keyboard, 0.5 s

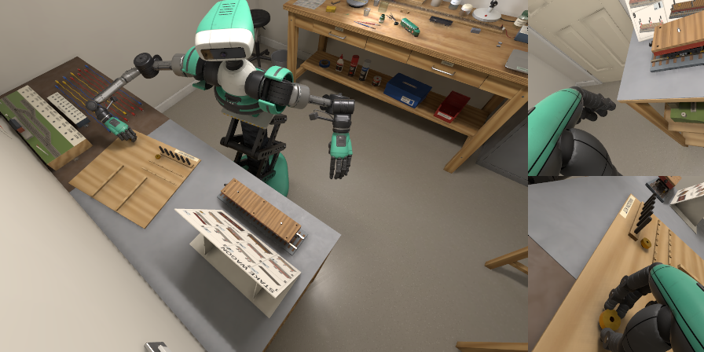R -765 960 896, 5 100 -3, 88 -6 -48, 18, tips 15 29 124, 24 63 125, 6 62 125, -10 40 63, -21 40 57. L 222 797 569, 0 100 1, 6 -1 100, 96, tips 15 12 123, 21 -106 124, 4 -106 125, -13 -107 122, -28 -104 102. Base. Camera 1826, -5 84 55, 100 5 0

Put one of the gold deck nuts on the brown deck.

R> d45 r55 s34 q15 x15 thumb 0 -2 0 index 0 1 1 middle -1 2 1 ring 0 1 -5 little -1 1 -3
